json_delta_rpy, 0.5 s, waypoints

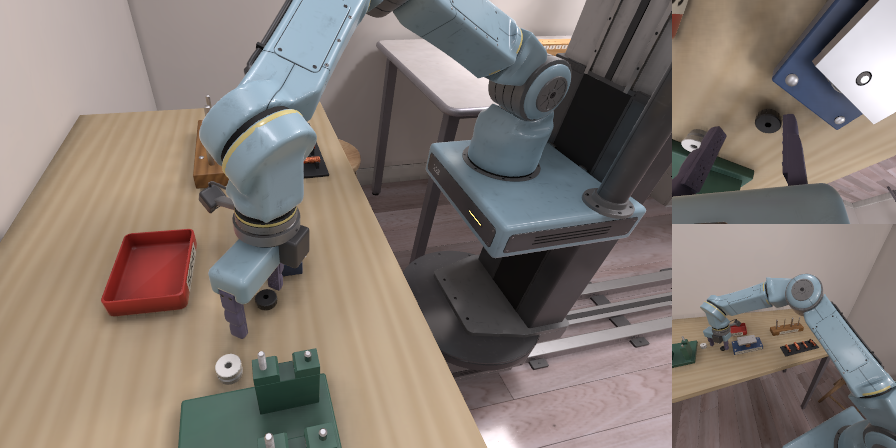R 598 324 24, 1 -1 -100, -61 -79 0, 65. Base. Camera 609 643 384, -20 -74 -64, -97 23 4

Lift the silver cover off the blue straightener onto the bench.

{"arm": {"position": {"x": -12.4, "y": -37.9, "z": 53.2}, "rotation": {"roll": 0.1, "pitch": -0.1, "yaw": -19.5}}}
